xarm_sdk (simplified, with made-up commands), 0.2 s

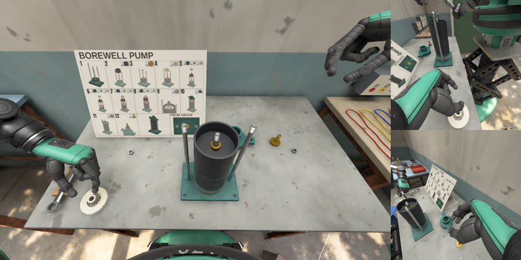R 403 -291 315, -30 45 -84, 82 57 0, 16, tips 16 31 124, 24 62 126, 6 63 125, -10 40 66, -21 39 60. L 242 271 100, -55 -11 -83, -19 98 0, 20, tips 15 -23 125, 15 -71 126, 6 -43 74, -10 -40 66, -21 -39 60. Base. Head 0 45. Camera 124 0 474, 63 0 -78, 0 -100 0
right.set_servo_cartesian([402.8, -291.4, 314.9, 179.7, -32.7, 124.8])
right.set_gripper_position(142)
right.move_thumb(15.5, 31.5, 124.1)
right.move_index(24.2, 62.4, 125.5)
right.move_middle(6.1, 62.7, 125.4)
right.move_ring(-9.8, 40.1, 66.2)
right.move_little(-21.5, 38.6, 59.7)
left.set_servo_cartesian([241.6, 271.1, 99.7, -179.8, -34.0, -169.0])
left.set_gripper_position(174)
left.move_thumb(15.0, -22.6, 124.8)
left.move_index(15.0, -71.3, 125.6)
left.move_middle(6.3, -43.2, 73.9)
left.move_ring(-10.0, -40.1, 66.0)
left.move_little(-21.0, -38.7, 59.8)
base.move(0.0, 0.0, 0.0)
head.move(0.1, 45.0)

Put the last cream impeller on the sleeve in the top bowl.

right.set_servo_cartesian([402.6, -291.7, 315.0, 179.7, -32.7, 124.8])
right.set_gripper_position(141)
right.move_thumb(15.4, 31.6, 124.1)
right.move_index(24.2, 62.7, 125.4)
right.move_middle(6.1, 63.5, 125.4)
right.move_ring(-9.8, 40.2, 65.9)
right.move_little(-21.3, 38.6, 59.8)
left.set_servo_cartesian([243.3, 294.8, 64.7, -180.2, -33.5, -169.6])
left.set_gripper_position(173)
left.move_thumb(15.2, -22.5, 124.8)
left.move_index(14.9, -71.4, 125.6)
left.move_middle(6.2, -43.2, 73.9)
left.move_ring(-10.1, -40.2, 66.1)
left.move_little(-20.7, -38.6, 59.8)
head.move(0.0, 44.9)
